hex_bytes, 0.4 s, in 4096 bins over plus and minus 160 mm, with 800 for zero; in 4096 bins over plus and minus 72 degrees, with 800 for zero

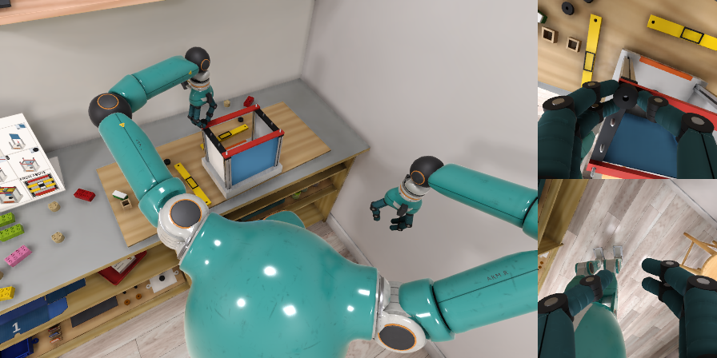R 399 737 433, 0 100 3, 93 1 -38, 31, tips 0 -25 145, 12 23 147, -12 23 147. L -170 740 809, -1 100 -1, 62 1 79, 16, tips 0 17 144, 12 -17 146, -12 -14 146. Base. Camera 1001, 6 79 61, 100 -8 0

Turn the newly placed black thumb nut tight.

800800800800800800C218008008008008008008008008007EE7F47F67FD7FDD55FE3800800800800800800800800800800800800
